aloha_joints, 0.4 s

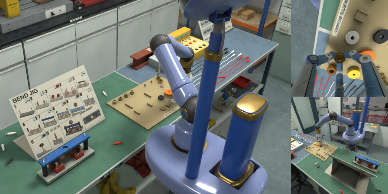R joints 16 60 -52 95 56 55 -80, 373 -395 47, 0 -1 -100, 99 -17 0, 24, tips 0 -20 146, 19 10 146, -16 10 146. Torso joints 594. Base. Camera -542 1064 1218, 51 -63 -58, -75 -66 5
[0.284, 1.044, -0.915, 1.650, 0.975, 0.955, -1.388, 0.17, 0.000, -0.020, 0.146, 0.019, 0.010, 0.146, -0.016, 0.010, 0.146, 0.594, 0.000, 0.000, 0.000]

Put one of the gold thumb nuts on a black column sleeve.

[0.010, 0.852, -0.936, 1.958, 0.941, 0.835, -1.595, 0.06, 0.000, -0.007, 0.140, 0.003, 0.002, 0.138, 0.001, 0.000, 0.137, 0.595, 0.000, 0.000, 0.000]
